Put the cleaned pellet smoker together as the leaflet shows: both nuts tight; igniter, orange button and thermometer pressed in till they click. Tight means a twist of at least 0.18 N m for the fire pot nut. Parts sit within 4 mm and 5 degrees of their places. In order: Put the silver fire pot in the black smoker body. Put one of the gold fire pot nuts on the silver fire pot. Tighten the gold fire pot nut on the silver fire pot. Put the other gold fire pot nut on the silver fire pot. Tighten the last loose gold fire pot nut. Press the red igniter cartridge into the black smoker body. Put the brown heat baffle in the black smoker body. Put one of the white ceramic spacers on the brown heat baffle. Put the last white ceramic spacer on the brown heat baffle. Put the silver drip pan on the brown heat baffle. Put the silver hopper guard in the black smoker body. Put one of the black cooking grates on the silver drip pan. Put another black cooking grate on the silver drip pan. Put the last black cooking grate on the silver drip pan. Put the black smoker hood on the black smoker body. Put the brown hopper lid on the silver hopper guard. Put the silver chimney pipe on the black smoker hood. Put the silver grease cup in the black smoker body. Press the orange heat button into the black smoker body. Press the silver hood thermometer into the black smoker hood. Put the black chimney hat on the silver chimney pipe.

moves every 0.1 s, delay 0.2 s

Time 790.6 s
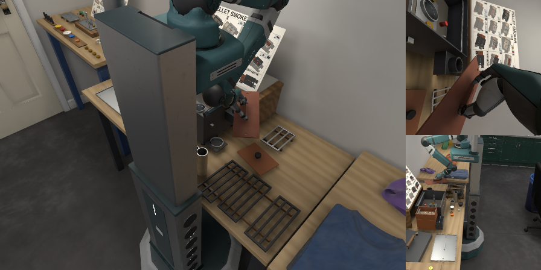C545 R544668456565576503510487599044t516507625i517585626m506545563e554569473

R478498521499485499500t502532495i501469494
R478500522499485499500
R477501523499485499500
R477502524499485499500
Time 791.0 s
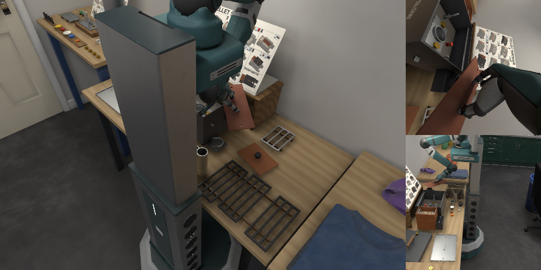C545 R534667465564575517487489599044t517507625i516585626m506545563e540567484

R476503525499485499500
R474503525498485499500
R473502526497485499500
R472500528497485499500t499532495
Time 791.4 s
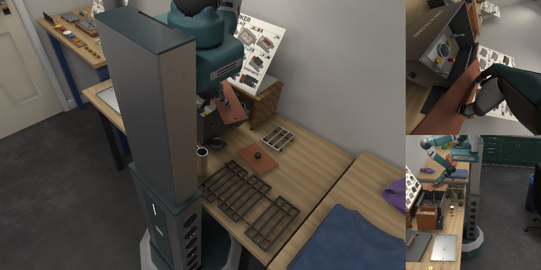C545 R523669478560574531462492592044t518507625i515585625m506545563e520563494

R471497530497486499500
R471496531497487499500
R470499531497488499500
R470503530497489499500t498532495
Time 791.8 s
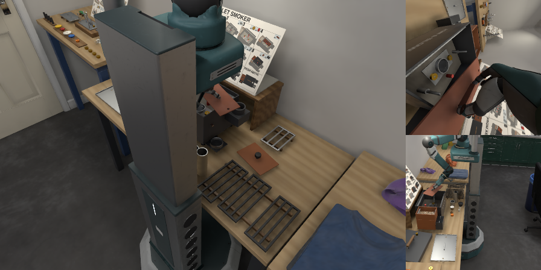C545 R511669491553575540443497582044t518507625i515585625m506545563e505553498

R475514525498491499500
R481526517498494500500
R488529509499497500500
R494524503500498500500
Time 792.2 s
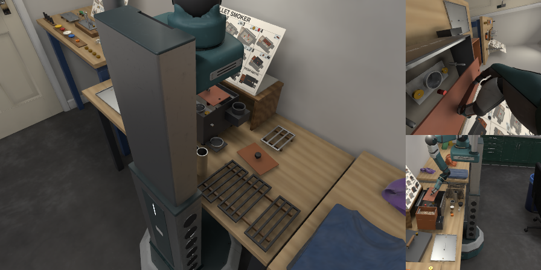C545 R499674504549575545431501573044t518507625i515585625m506545563e494552498

R497514500
Rt498532495
R499499499
R500499500
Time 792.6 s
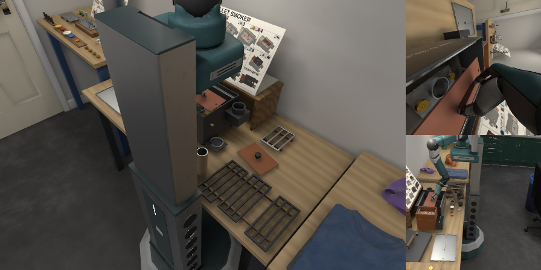C545 R497683506547575545429502571044t518507625i515585625m506545563e493559497

hold
hold
R500498499
hold
